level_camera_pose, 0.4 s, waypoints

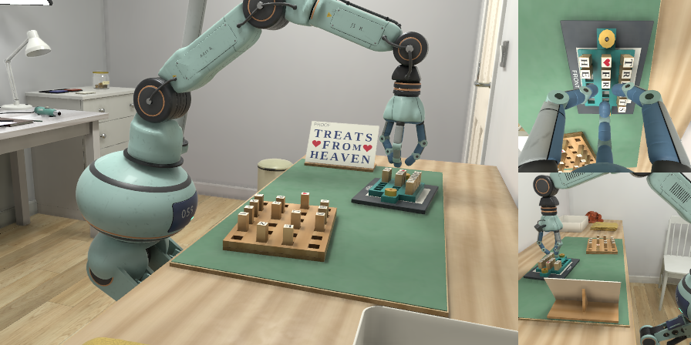R 335 247 1140, 0 100 1, 56 1 -83, 25, tips 0 -20 147, 18 11 146, -17 10 147. Base. Camera 345, 1 24 97, 100 -3 0
R584562535500600501556501417025t500500500i500500500m500500500 B500500500

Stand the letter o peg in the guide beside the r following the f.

R571559521499600501540501408025m499500500
